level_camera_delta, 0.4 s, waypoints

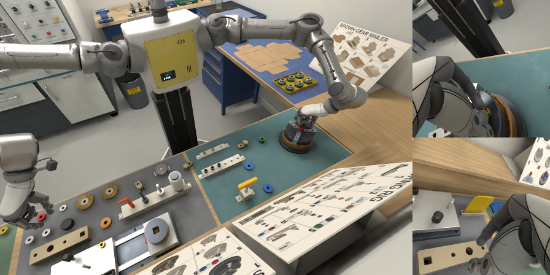R -533 563 196, 1 100 0, -28 0 -96, 10, tips 16 33 135, 17 71 136, 7 47 81, -11 43 71. L 419 654 628, 2 100 1, 89 -1 -45, 0, tips 19 -42 119, 20 -59 119, 7 -49 68, -11 -46 61. Camera 732, -5 75 66, 100 6 0

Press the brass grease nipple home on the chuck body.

R503500499500500500501t500500500i500500500m500500500r500500500 L502497501500500501500t501493501i500506501m500500500r500500500
